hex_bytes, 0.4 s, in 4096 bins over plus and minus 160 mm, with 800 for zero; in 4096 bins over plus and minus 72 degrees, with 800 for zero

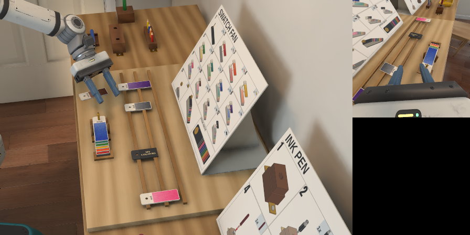R -196 918 1282, 50 63 -60, -77 1 -63, 45. Camera 1003, 0 61 79, 100 0 0

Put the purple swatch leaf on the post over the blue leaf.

7676707479697FF6E197B
